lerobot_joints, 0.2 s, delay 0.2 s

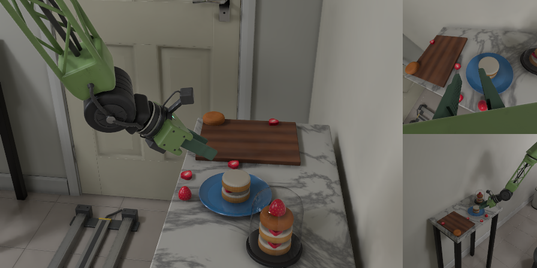R joints -4 31 123 34 -28 162, 876 -2 97, 75 -21 -62, -27 -96 0, 37. Torso joints 572. Base. Camera 361 -632 604, 54 68 -50, 78 -62 -1
{"j1.pos": -4.3, "j2.pos": 30.8, "j3.pos": 123.2, "j4.pos": 34.1, "j5.pos": -27.9, "j6.pos": 161.7, "grip.pos": 35, "t1.pos": 571.5, "forward.pos": 0.0, "left.pos": 0.0, "turn_left.pos": 0.0}

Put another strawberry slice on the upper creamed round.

{"j1.pos": -8.8, "j2.pos": 33.9, "j3.pos": 124.3, "j4.pos": 35.7, "j5.pos": -31.1, "j6.pos": 163.9, "grip.pos": 35, "t1.pos": 571.6, "forward.pos": 0.0, "left.pos": 0.1, "turn_left.pos": 0.0}
